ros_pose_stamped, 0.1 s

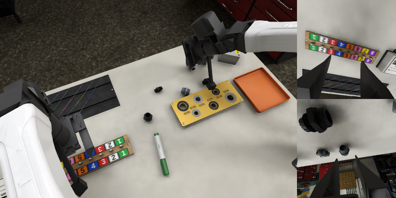R 558 -164 41, 63 -7 -77, 11 99 -1, 43. L 415 351 115, 1 5 -100, 5 100 5, 75. Camera 241 217 612, 42 -23 -88, -52 -85 -3
right_pose: {position: {x: 0.5579, y: -0.1640, z: 0.0414}, orientation: {x: 0.048, y: 0.940, z: -0.021, w: 0.337}}
right_gripper: {position: 0.0430}
left_pose: {position: {x: 0.4154, y: 0.3505, z: 0.1148}, orientation: {x: 0.028, y: 0.999, z: 0.026, w: 0.002}}
left_gripper: {position: 0.0750}

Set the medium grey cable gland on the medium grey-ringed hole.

right_pose: {position: {x: 0.5586, y: -0.1642, z: 0.0410}, orientation: {x: 0.049, y: 0.939, z: -0.021, w: 0.339}}
